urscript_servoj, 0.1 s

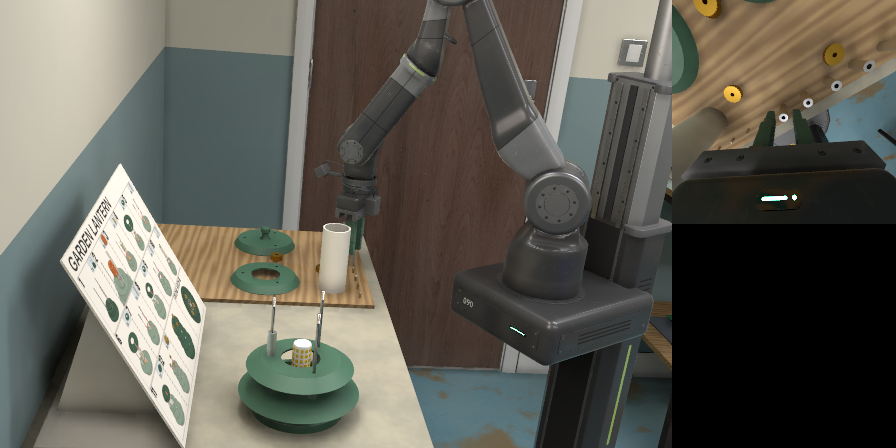R joints 49 39 109 0 32 10, 262 -330 871, 0 1 -100, -86 -52 0, 24. Torso joints 483. Base. Camera 1223 917 1478, -56 -76 -34, -82 56 9
servoj([0.8526, 0.6873, 1.8964, 0.0044, 0.5631, 0.1698])
rq_move(199)
set_torso([0.483])
set_base([0.000, 0.000, 0.0000])

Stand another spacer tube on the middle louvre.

servoj([0.8510, 0.7236, 1.9012, 0.0044, 0.5212, 0.1713])
